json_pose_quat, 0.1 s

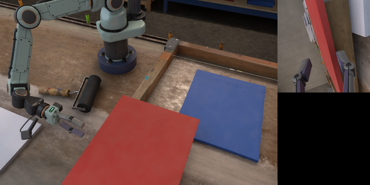R 369 -225 876, 69 69 -22, -14 -18 -97, 43. Camera 798 -194 1424, -65 24 -72, 36 93 -2
{"arm": {"position": [0.369, -0.225, 0.876], "rotation": [0.573, -0.728, 0.288, -0.244], "gripper": 0.043}}

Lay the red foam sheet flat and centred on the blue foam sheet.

{"arm": {"position": [0.374, -0.221, 0.850], "rotation": [0.608, -0.696, 0.279, -0.261]}}
